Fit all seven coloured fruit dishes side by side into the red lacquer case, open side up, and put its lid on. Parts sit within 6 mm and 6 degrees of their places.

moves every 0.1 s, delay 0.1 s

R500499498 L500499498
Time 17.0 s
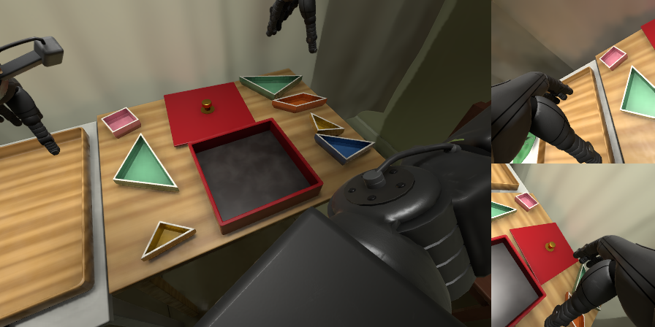C553 R521551360500600500431500572081t513490603i518589604m503590605r489590602l476588586e596526302 L422563312500600500569500427081t513510603i518411604m503410605r489410602l476412586e406504226 E456552

B501497499
B502488495
B504477489
B506466484
L505500504 B508457481
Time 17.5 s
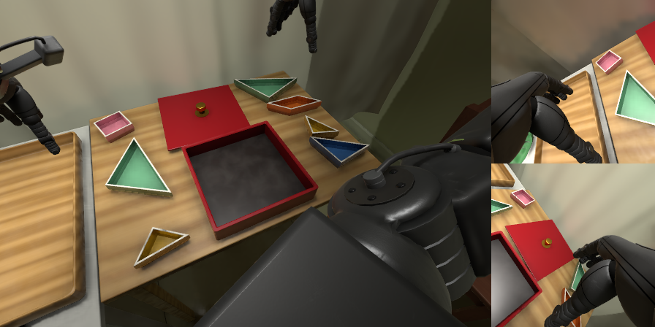C553 R521550360501600500431501572081t513490603i518589604m503590605r489590602l476588586e596526303 L422563312500600500569500427081t513510603i518411604m503410605r489410602l476412586e407504226 E456552

B509450478
B509446476
B509445475
B509447476
B508452478
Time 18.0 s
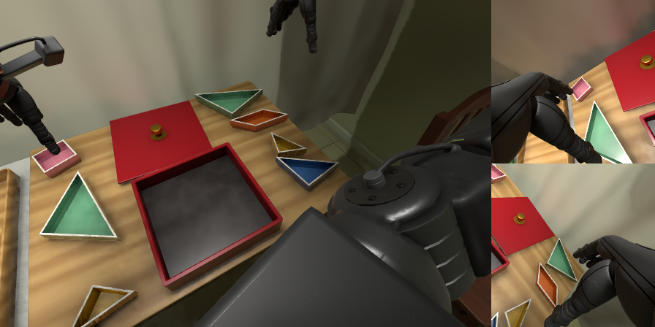C553 R521551360500600499431501572081t513490603i518589604m503590605r489590602l476588586e596526302 L422563311500600500569500427081t513510603i518411604m503410605r489410602l476412586e406504225 E456552

B507459482
B506467486
B504478490
B502490495
hold
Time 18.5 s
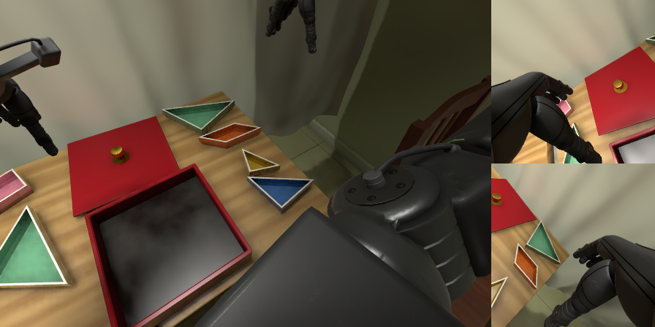C553 R520551359500600499431501572081t513490603i518589604m503590605r489590602l476588586e595526300 L421563311499600500569500427081t513510603i518411604m503410605r489410602l476412586e405504223 E456552

hold
hold
hold
hold
hold
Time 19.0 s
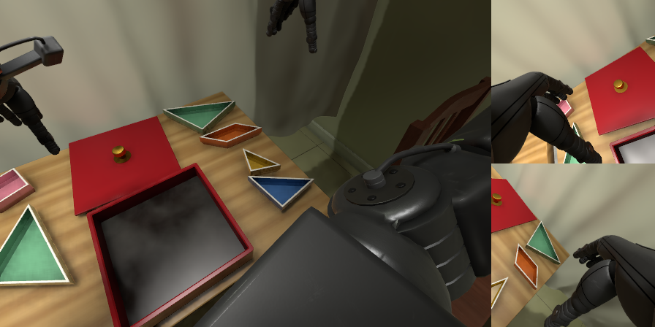C553 R521551360500600500431501572081t513490603i518589604m503590605r489590602l476588586e597526302 L422563312500600500569500427081t513510603i518411604m503410605r489410602l476412586e407504226 E456552

hold
hold
hold
hold
hold
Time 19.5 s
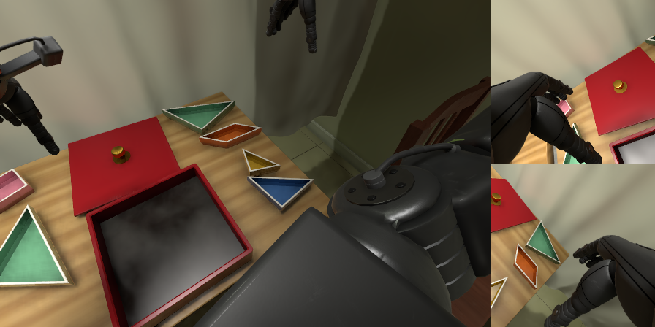C553 R521551360500600500431501572081t513490603i518589604m503590605r489590602l476588586e596526302 L422563312500600500569500427081t513510603i518411604m503410605r489410602l476412586e407504226 E456552

hold
hold
hold
Re500498500 Le500498502
R500500498e501495500 L500500498e499496503
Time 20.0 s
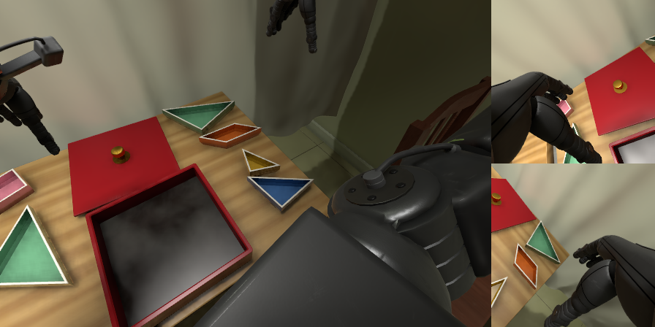C553 R521551360500600500431501572081t513490603i518589604m503590605r489590602l476588586e596526302 L422563312500600500569500427081t513510603i518411604m503410605r489410602l476412586e406504226 E456552

Re501492499 Le499494504
Re502489499 Le498492504
Re502486498 Le498490505
Re502483498 Le498488506
Re502480498 Le498486507
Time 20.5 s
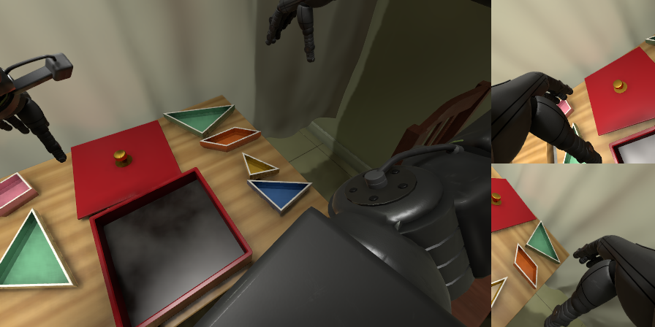C553 R521556360500600500431501572081t513490603i518589604m503590605r489590602l476588586e597528301 L422568312500600500569500427081t513510603i518411604m503410605r489410602l476412586e406506227 E456552

Re502478498 Le498485508
Re502476498 Le497484508
Re501475499 Le497484509
Re501474499 L500500498e497484509
Re500474500 Le498484510
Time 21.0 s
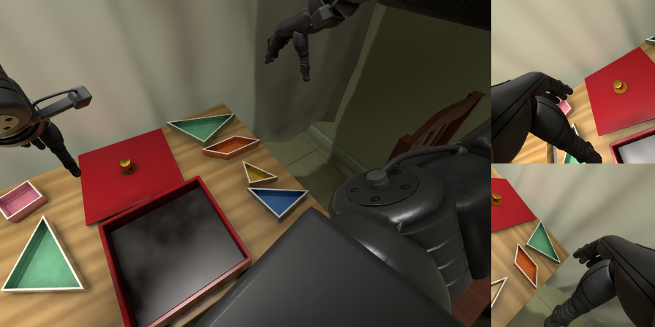C553 R521566360500600500431501572081t513490603i518589604m503590605r489590602l476588586e598529300 L422578312500600500569500427081t513510603i518411604m503410605r489410602l476412586e405510230 E456552

Re500475501 Le498484510
Re500474502 Le498485510
Re499474503 Le498485510
Re499474503 Le498486510
Re498475504 Le498486510
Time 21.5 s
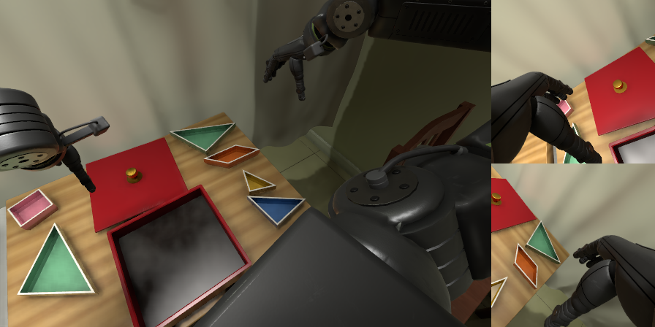C553 R521578360500600500431501572081t513490603i518589604m503590605r489590602l476588586e598529300 L422590311500600500569500427081t513510603i518411604m503410605r489410602l476412586e404515233 E456552

Re498477505 Le499487510
Re498480505 Le499489509
Re498483505 L500499498e499491508
Re498486505 Le499493506
R500498499e499489504 Le499494505
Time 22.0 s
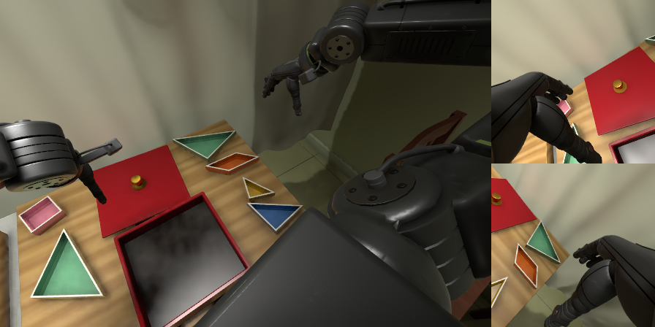C553 R521587360500600499431501572081t513490603i518589604m503590605r489590602l476588586e598529301 L422600311500600500569500427081t513510603i518411604m503410605r489410602l476412586e403519237 E456552

Re499492503
L500498498
L500498499
hold
hold
L500499498
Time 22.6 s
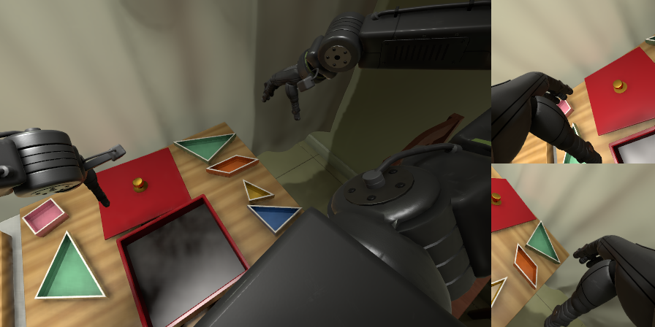C553 R521590360500600500431501572081t513490603i518589604m503590605r489590602l476588586e597529302 L422602311500600500569500427081t513510603i518411604m503410605r489410602l476412586e403520238 E456552

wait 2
E503501
E521506
E551515
E583525
E605531
E608532
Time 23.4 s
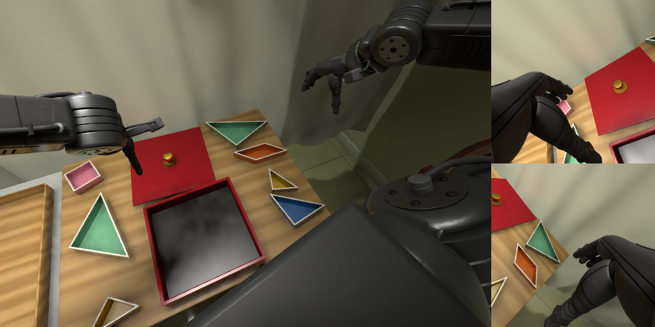C557 R549589352500600500449501586081t513490603i518589604m503590605r489590602l476588586e611527279 L442601327500600500551500414081t513510603i518411604m503410605r489410602l476412586e407519260 E469555

E591527
E558517
R499499498
hold
hold
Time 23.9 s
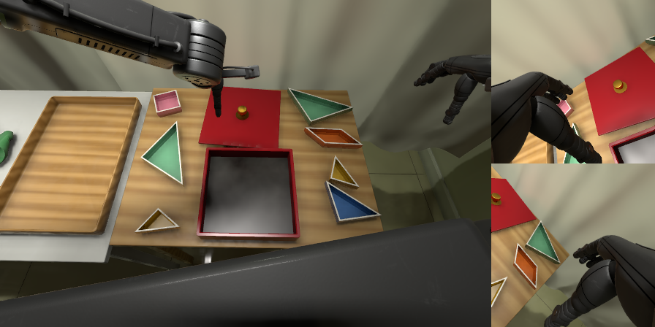C563 R592586326500600499484501599081t513490603i518589604m503590605r489590602l476588586e622525235 L483599343500600500515500401081t513510603i518411604m503410605r489410602l476412586e426517293 E491562

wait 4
Lr500501500
Li501500500m501500500r500517501l501507503
Li502500500r501544490l503531505
Lm502500500r502552464l506551488
Lr502535457l505544464
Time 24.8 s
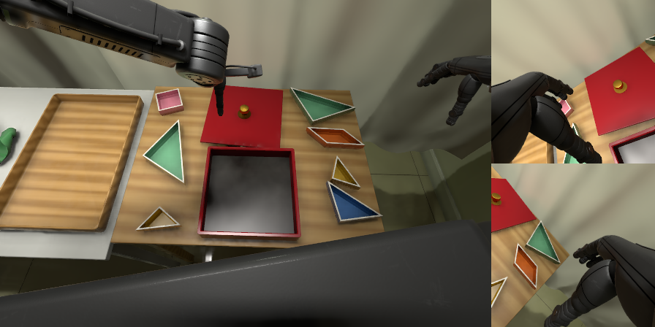C563 R592586326500600499485501599081t513490603i518589604m503590605r489590602l476588586e622525235 L483599343500600500515500401081t513510603i519411604m504410605r490432602l478424590e426517294 E491562

Ll504521461
Ll500502477
Ll500499493
Lr500499496l500500498
Rr500499500
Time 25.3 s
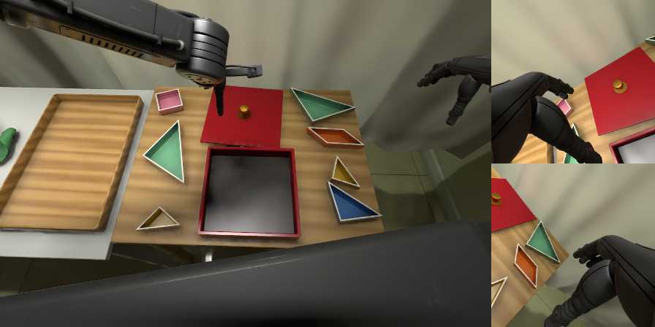C563 R592586326500600499485501599081t513490603i518589604m503590605r489590602l476588586e622525235 L483599343500600500515500401081t513511603i520411604m506411605r492467559l482467551e426517294 E491562

Ri501500500m501500500r500483501l501493503
Ri502500500r501456489l503469505 Lr500500499
Rm502500500r502448464l506449488
Rr502466456l505456464
Rr501489467l504479461
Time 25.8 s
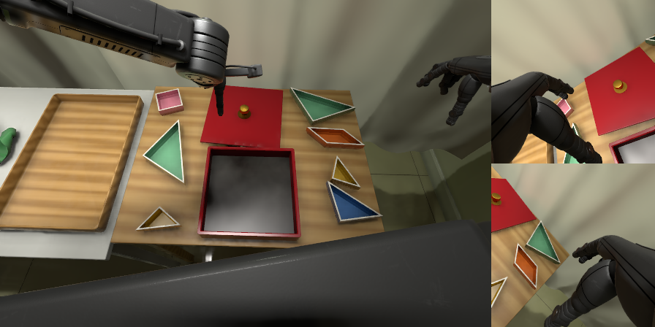C563 R592586326500600499485501599081t513490603i519589604m505590605r490545589l478554590e622525235 L483599343500600500515500401081t513511603i520411604m506411605r492466556l482467550e426517294 E491562

Rl500498477
Rr500500496l500501493
Rt500502501i500495501m500497500l500500498 Lt500497501i500505501m500503500
R500499498500502500500t500508501i500489501m500492500r500500499 L498499499501502500500t500492501i500511501m500508500
R502499498500504500500t500511501i500486501m500488500 L495499498502504500500t500488501i500514501m500512500e490506501
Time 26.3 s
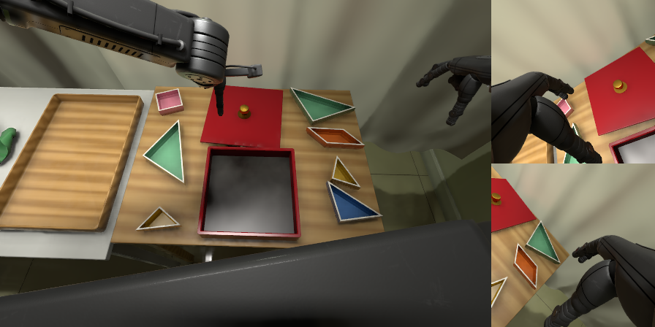C563 R592586326500600499485501599081t513490603i520587605m505589605r492534556l482533551e622525235 L483599343500600500515500401081t513510603i520413605m506411605r492466556l482467550e426517294 E491562

R506499497500511500500t500512500i500488500m500488500 L489499498505511500500t500488500i500512500m500512500e477511498
R510501495499519500500t500512500i500489500m500488500 L482500498507518500500t500489500i500511500m500512500
R514509494498527500500t500512500i500489500m500488500 L475500498510527500500t500488500i500511500m500512500
R517517493498532500500t500514500i500489500m500488500 L471500497512532499500t500486500i500511500m500512500
R519530492498535500500t500512500i500488500m500488500 L469501495513535497500t500488500i500512500m500512500
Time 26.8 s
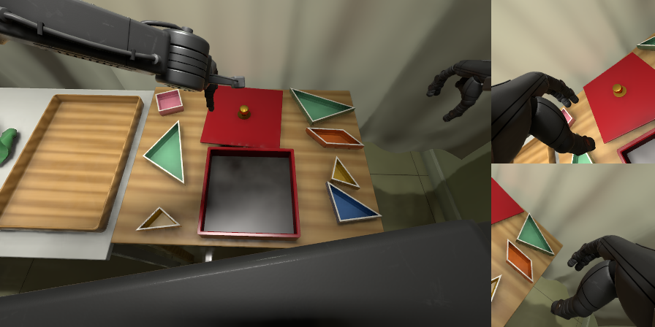C563 R596589324499600498508502600045t513510605i520565606m505568605r491534555l482533550e621524235 L478599343500600509491509401044t513490605i520435606m505432605r492466556l482467550e411521289 E491562

R520542492498536500500t500510500i500494500m500488500 L468504493512536496500t500490500i500506500m500512500e439527467
R519551490498537500500t500509500i500494500m500495500 L468510491511536495500t500492500i500506500m500505500
R516555489498537500500t500503500m500495500 L467517489510536495500t500497500m500505500
R510556485498537501500t500501500i500498500m500499500 L467525487508537495500m500501500
R501556480497535502500t500506499i500496499m500495499l501500499 L468530484506537495500t500493498i500505499m500505499r500500499l500500499
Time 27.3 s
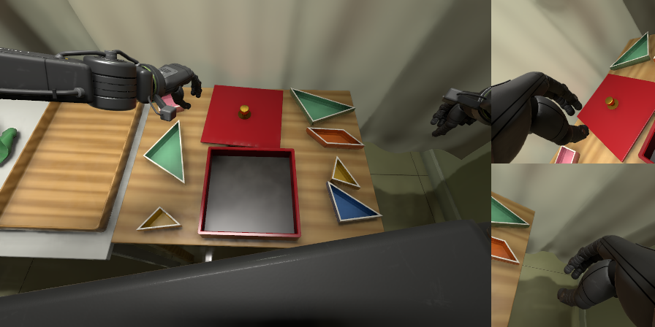C563 R604605322497600496553505585020t513523605i520555606m505556605r491534555l482533550e624529241 L467602341513597521449525418021t513477605i520445606m505444605r492466556l482467550e392530278 E491562

R483557473496525503500t500502500i500499500m500499500l501500500 L469534479504538495500t500498500i500501500m500501500r500501500l501500500
R463557467496512503500t500504499i500498499m500497499 L469534475503538495500i500499500r500501500e491516493
R448557466496498503500t500499500i500501500m500501500 L470534470501538496500r500500501e493519496
R443556468497488503500 L471535466500539498500e494525498
R448555474498484502500 L472535462499539501500e495530499
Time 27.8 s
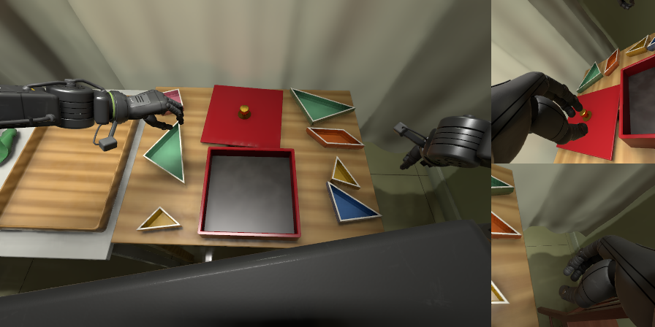C563 R595629311491599492575512565014t513526604i520552605m505553605r491534555l482533550e626542252 L455615333530594516416534458017t513475605i520446605m505446605r492467556l483467550e384537272 E491562

R458554480498484502500 L473536459499539503500e496531499
R472550487499489501500 L474535456499538505500r500500499
R485543492499494501500 L476535453499538506500
R494530496e496520507 L478534450500538507500e497530495
R499518497e497512505 L479534448501538507500e495534490
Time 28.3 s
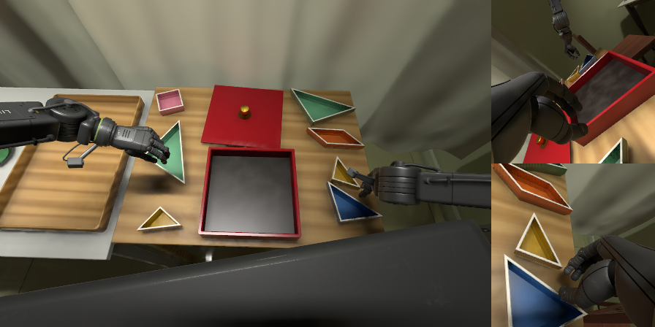C563 R579653303491599488562515577016t513525604i520553605m505554605r491534555l482533550e623563262 L442632313530595497406530515017t513476605i520446605m505446605r492466555l483467550e383550271 E491562

R500508499 L479535449502535508500e495532489
L481535452503532507500e499523495
R499500499 L486534463502525506500e501520497
L492533475502517504500
L497531487501509503500
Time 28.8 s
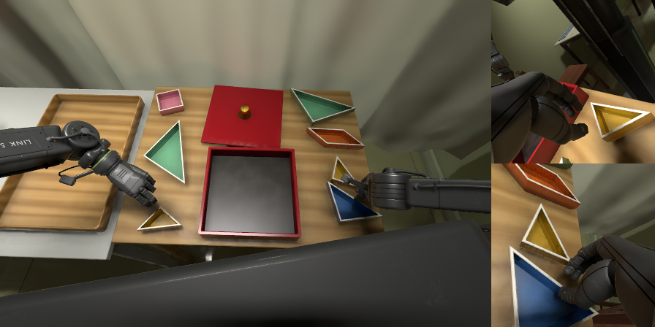C563 R579656303491599488561515577016t513525604i520553605m505554605r491534555l482533550e623564263 L434645295518598489419521555017t513476605i520446605m505446605r492466555l483467550e381559267 E491562

L499527494
L500519497
L500511499
L501505499
hold
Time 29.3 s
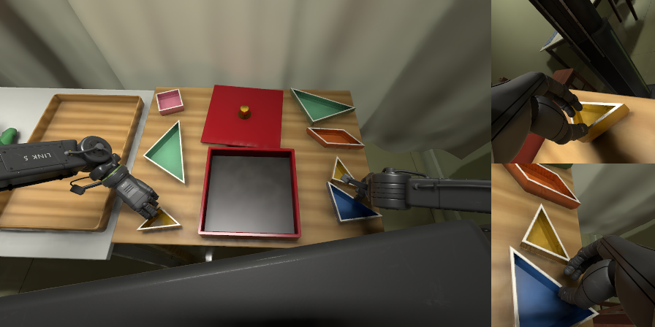C563 R579656303491599488561515577016t513525604i520553605m505554605r491534555l482533550e623564262 L433656292515598488423519561017t513476605i520446605m505446605r492466555l483467550e383565269 E491562

hold
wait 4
R500499498 L499499498
hold
hold
hold
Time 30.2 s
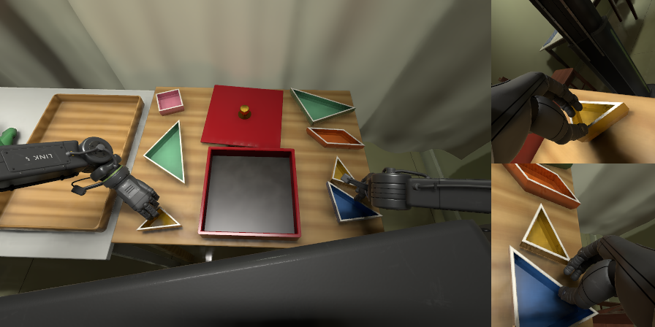C563 R579656303491599488561515577016t513525604i520553605m505554605r491534555l482533550e623564263 L433656292515598488423519561017t513476605i520446605m505446605r492466555l483467550e383566269 E491562

R500506500
R500513500500499500500
R500518500
R500518499t500502500i500498500m500498500
R500516499t500504500i500495500m500495500
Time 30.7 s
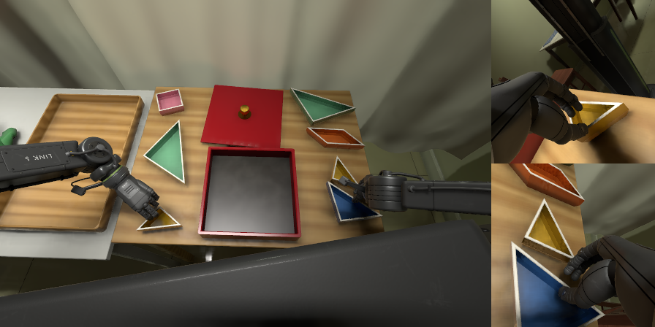C563 R579660303491599488561515578016t513525604i520553605m505554605r491534555l482533550e622566263 L433656292515598488423519561017t513476605i520446605m505446605r492466555l483467550e383566269 E491562

R500513499
R500510499t500504500i500496500m500496500
R499508499t500501500i500499500m500499500
Rt500506498i500496499m500497499r500500499l500500499
R500502499t500503500i500497500m500496500r500500501l499500500
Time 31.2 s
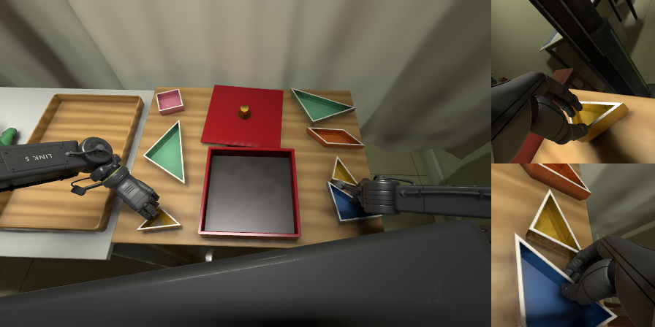C563 R579665303491599488561515578006t513530604i520548605m505549605r491534555l482533550e621570264 L433656292515598488423519561017t513476605i520446605m505446605r492466555l483467550e383566269 E491562

Rt500499500i500496500m500496500r500500501l500501500
Ri500501500m500500501l500500501
Rt501506498i499498499m500499499r500500499l501500499
Rt501514495i499495497m499496497r500500497l500500498
Rt502517494i498492497m499493496l501500498
Rt501514494r500500497l501500498
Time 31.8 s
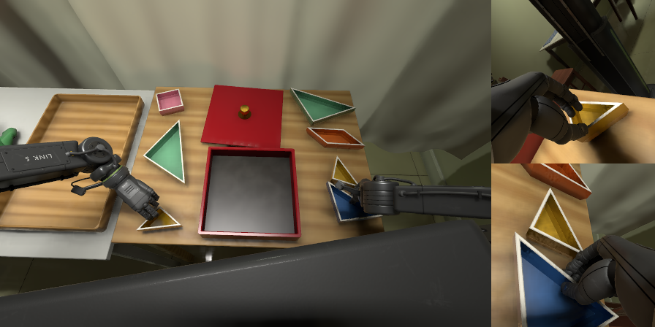C563 R579666303491599488561515578000t513532603i520545605m505545604r492534554l482533549e621570264 L433656292515598488423519561017t513476605i520446605m505446605r492466555l483467550e383566269 E491562

Rl501500498
Rr500500498
Rt502514495r500500498l500500498
R500499499r500500498
R500497499
R500494499r500500498l500501498
R499484499
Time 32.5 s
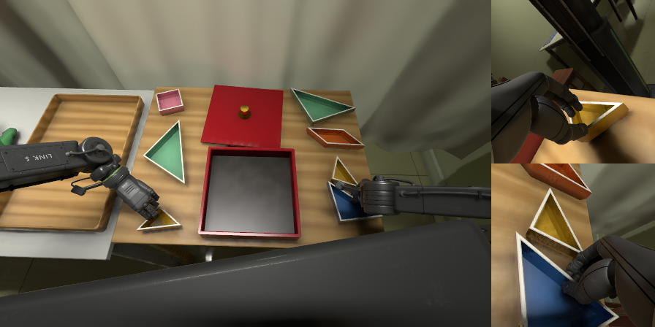C563 R579665303491599488561515578000t513533604i519545605m505545604r492533550l482533545e621570264 L433656292515598488423519561017t513476605i520446605m505446605r492466555l483467550e383566269 E491562

R498474500500498501500
R495464501500493500500
R491459502500487500500t501514494r500501499l500501499
R484459504500479500500
R479465506500472501500
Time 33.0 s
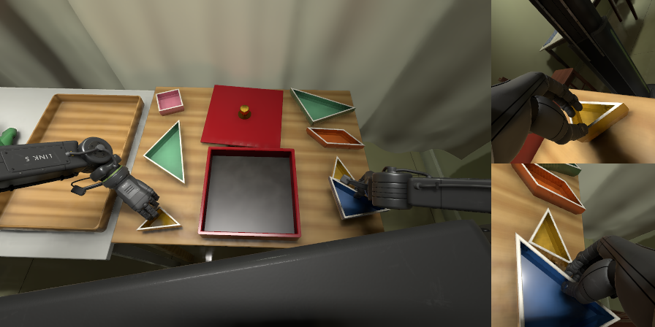C563 R577653304492599487553515583000t513532604i519545605m505545604r492534548l482535543e623563262 L433656292515598488423519561017t513476605i520446605m505446605r492466555l483467550e383566269 E491562

R476476508500467501500
R475486508500465500500r500501499
R474493508499465500500
R474497508499465500500
R474498508499464500500
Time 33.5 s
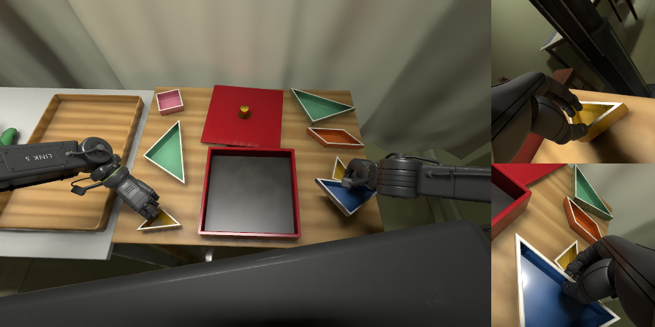C563 R567645307499599484509516598000t513532604i519545605m505545604r492535547l482535543e624559261 L433656292515598488423519561017t513476605i520446605m505446605r492466555l483467550e383566269 E491562

R475499508500464501500i499492496r499501500
R475499508500464501500
R475499508500465500500
R474499508500465500500
R474499507500464500500
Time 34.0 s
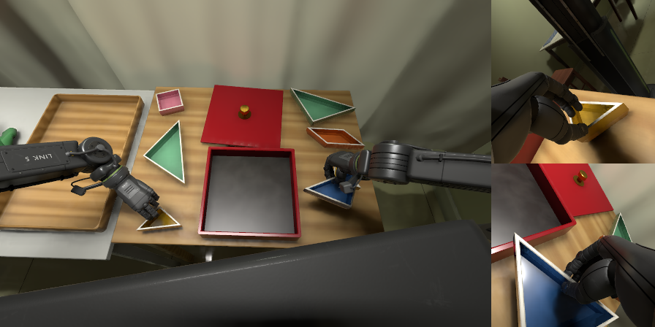C563 R557645311507598484459517590000t513532604i519545604m505545604r491536547l482535543e622562265 L433656292515598488423519561017t513476605i520446605m505446605r492466555l483467550e383566269 E491562

R474499507500464500500
R474499507500464500500
R474499507500464499500e487511524
R475498507500464499500
R475498507500464499500
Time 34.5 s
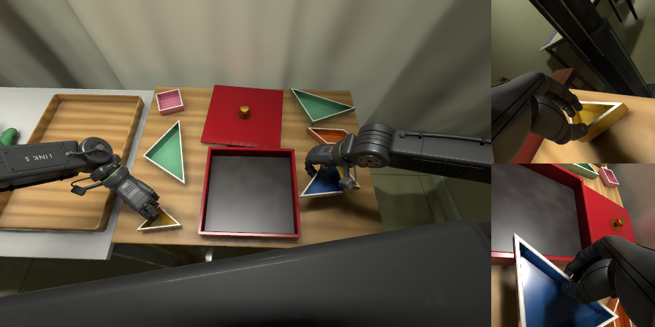C563 R546645315515598489420518557000t513532604i519545604m505545604r491536547l482535543e619568272 L433656292515598488423519561017t513476605i520446605m505446605r492466555l483467550e383566269 E491562

R475498507500465500500
R475499507500465500500t501515494i499493497m500495497
R475499507500464499500
R475499507500464499500
R474499507500464499500
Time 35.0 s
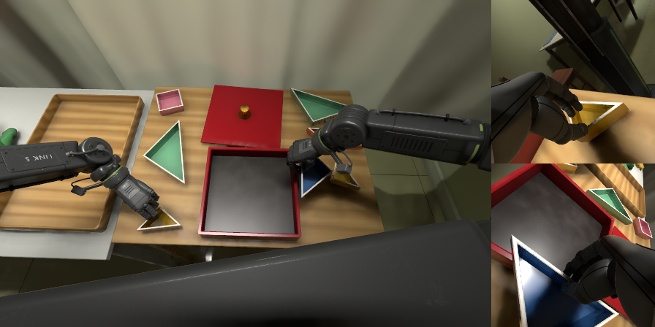C563 R536645319519598498402519510000t512532604i520544604m505546604r491536547l482535543e612572282 L433656292515598488423519561017t513476605i520446605m505446605r492466555l483467550e383566269 E491562

R475499507501464500500
R475499507501465500500
R475498507501465500500
R476499506501465499500e467505528
R478500506501468499500
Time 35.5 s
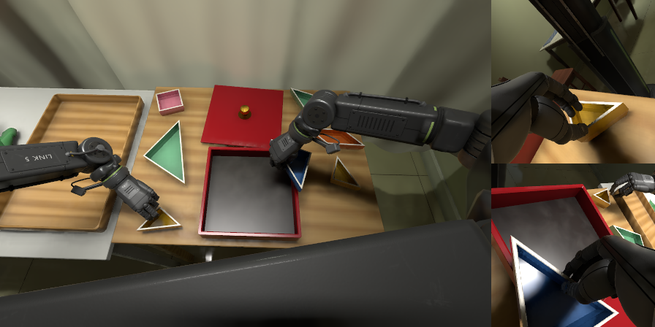C563 R526645322518598508410520461000t512532604i520544604m505546604r491536547l482535543e600577294 L433656292515598488423519561017t513476605i520446605m505446605r492466555l483467550e383565269 E491562

R481503505501472499500
R487506503500481500500
R492508501500488500500
R497506500
hold
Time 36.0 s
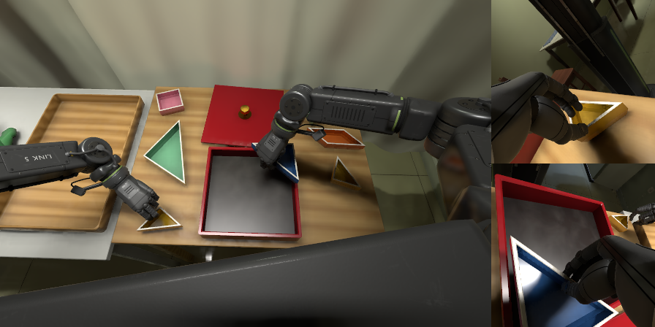C563 R519647324515598513428520434000t512532604i520544604m505546604r491536547l482535543e590579301 L433656291515598488423519561017t513476605i520446605m505446605r492466555l483467550e384565268 E491562

hold
hold
R501502499502502499500 L501506500500501500500
R501504499503503499500 L500513501
R501508499504505499500 L500517501
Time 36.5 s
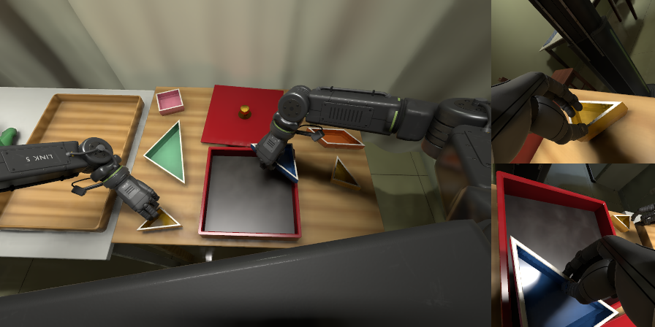C563 R519648325516598514428521434000t512532604i520544604m505546604r491536547l482535543e589579302 L433657292515598488423519562017t513476605i520446605m505446605r492466555l483467550e384566269 E491562

R501510500504505499500 L500517500t500496500i500503500m500503500
R501513499 L501514499t500494500i500506500m500505500
R501515499 L501512499t500494500m500505500
R501516499 L500508499t500496499i500502499m500502499
R500517499 L500506499t501491497i499505498m500505498r500500499l500500499
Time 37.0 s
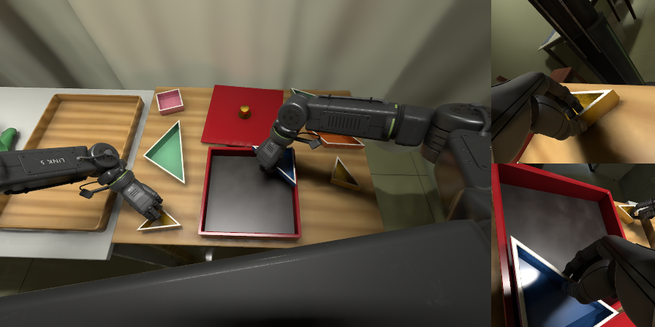C563 R519654325518597517425524439000t512532604i520544604m505546604r491536547l482535543e589581301 L433663292515598488424519562007t513470605i520451606m505451605r492466555l483467550e386570271 E491562

R500517499 Lt500499500i500501500m500501500r499500500l499500500
R500516499 Lt500503501i500499501m500499501
R501514499t502515493i498493497m500495498 L500501499t500497499i500501499m500501499
R500512499 Lt501488496i499506498m499506498r500500498l501500498
R500508499 Lt502483493i499508497m499509496
